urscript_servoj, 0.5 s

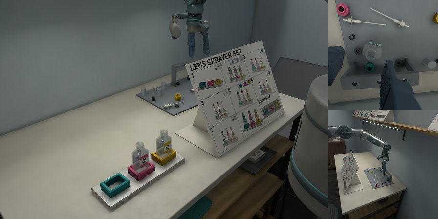R joints 19 73 41 0 66 8, 753 -244 161, 0 0 -100, 45 89 0, 58. Torso joints 321. Base. Camera 2 714 532, 61 -63 -48, -72 -70 -1
servoj([0.3243, 1.2748, 0.7120, -0.0039, 1.1533, 0.1429])
rq_move(90)
set_torso([0.321])
set_base([0.000, 0.000, 0.0000])

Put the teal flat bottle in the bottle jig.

servoj([0.3241, 1.3036, 0.7055, -0.0039, 1.1310, 0.1435])
set_base([0.000, 0.000, 0.0001])
